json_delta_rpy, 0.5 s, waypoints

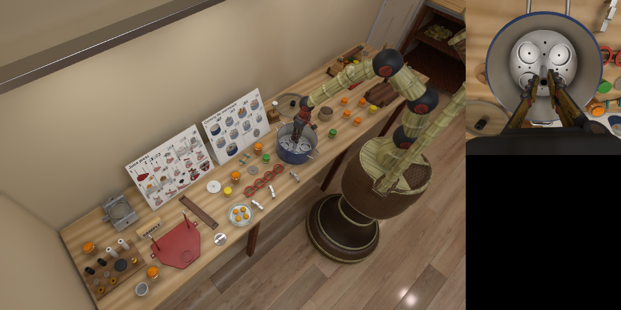R 494 188 111, 0 0 -100, -2 100 0, 22. Base. Camera -10 1190 1435, 42 -40 -82, -69 -73 0

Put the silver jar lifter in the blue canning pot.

{"arm": {"position": {"x": -1.5, "y": 1.4, "z": -4.0}, "grip": 0.01}}
